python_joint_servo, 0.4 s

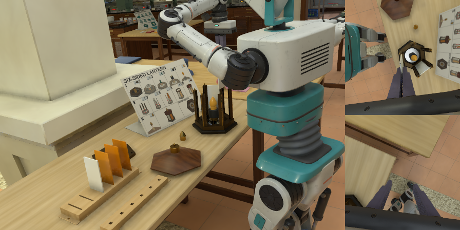R joints 84 85 -79 128 -88 94 101, 330 -360 972, 0 0 -100, -85 -53 0, 62. L joints 116 9 -84 90 117 -100 6, 367 -22 1147, 0 1 -100, 98 19 0, 3. Torso joints 387. Base. Camera -614 1001 1502, 74 -55 -38, -63 -77 -11
right.servo_j([1.465, 1.478, -1.385, 2.227, -1.530, 1.645, 1.762])
right.gripper.move(0.062)
left.servo_j([2.028, 0.149, -1.463, 1.576, 2.034, -1.743, 0.113])
left.gripper.move(0.003)
torso.move(0.387)
base.move(0.000, 0.000, 0.000)

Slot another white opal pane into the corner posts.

right.servo_j([1.465, 1.479, -1.385, 2.227, -1.529, 1.644, 1.760])
left.servo_j([2.021, 0.129, -1.463, 1.577, 2.023, -1.725, 0.133])
left.gripper.move(0.000)
